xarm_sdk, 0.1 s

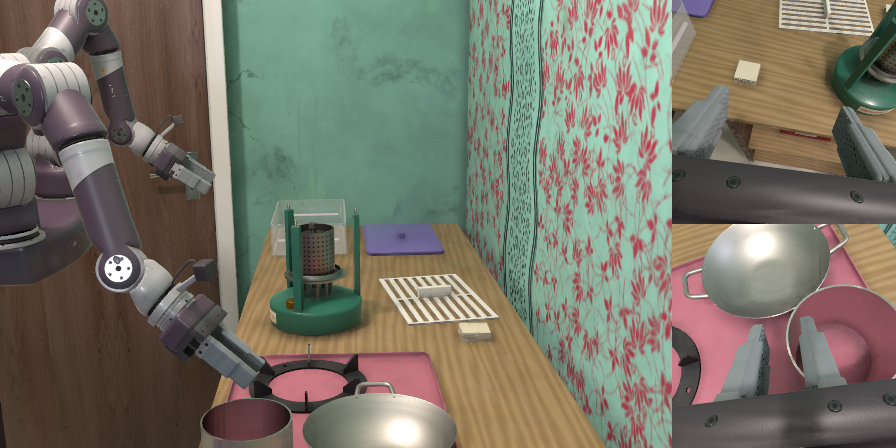R 477 -485 152, 75 -19 -63, -25 -97 0, 30. L 349 336 270, 82 2 -58, -2 -100 -5, 94. Base. Camera 540 -1498 602, 6 97 -24, 100 -7 -2
right.set_servo_cartesian([476.5, -485.2, 152.0, 179.9, -50.9, -14.1])
right.set_gripper_position(269)
left.set_servo_cartesian([348.6, 336.3, 270.1, -174.9, -54.5, -5.2])
left.set_gripper_position(850)
base.move(0.0, 0.0, 0.0)

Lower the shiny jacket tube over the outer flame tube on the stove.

right.set_servo_cartesian([481.3, -486.4, 131.3, 179.8, -51.0, -14.0])
left.set_servo_cartesian([348.7, 336.4, 270.0, -174.9, -54.5, -5.2])
base.move(0.0, -0.2, 0.0)
